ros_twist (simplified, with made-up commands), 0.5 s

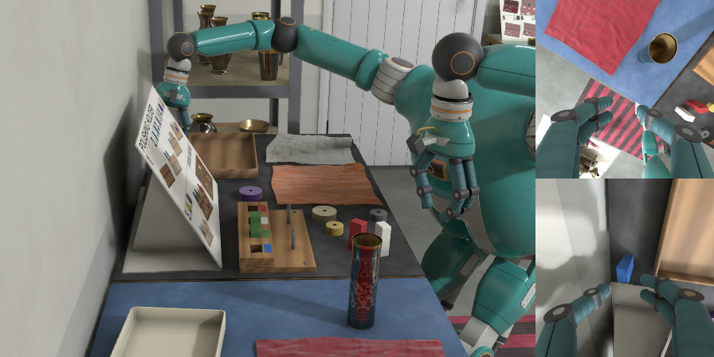R 613 -505 103, 27 7 -96, -89 40 -22, 41, tips 0 -30 146, 12 29 147, -12 29 147. L 518 320 224, 0 0 -100, 0 -100 0, 31, tips 0 25 145, 12 -24 147, -12 -24 147. Base. Camera 1267 964 661, -51 -77 -38, -84 55 1

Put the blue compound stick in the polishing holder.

right_twist: {linear: {x: 0.026, y: -0.016, z: -0.001}, angular: {x: 0.03, y: -0.03, z: -0.08}}
right_gripper: {position: 0.042}
right_thumb: {thumb_x: 0.000, thumb_y: 0.000, thumb_z: 0.000}
right_index: {index_x: 0.000, index_y: 0.000, index_z: 0.000}
right_middle: {middle_x: 0.000, middle_y: 0.000, middle_z: 0.000}
left_twist: {linear: {x: 0.000, y: 0.000, z: 0.000}, angular: {x: 0.00, y: 0.00, z: 0.00}}
left_gripper: {position: 0.032}
left_thumb: {thumb_x: 0.000, thumb_y: 0.000, thumb_z: 0.000}
left_index: {index_x: 0.000, index_y: 0.000, index_z: 0.000}
left_middle: {middle_x: 0.000, middle_y: 0.000, middle_z: 0.000}
cmd_vel: {linear: {x: 0.000, y: 0.000}, angular: {z: 0.000}}
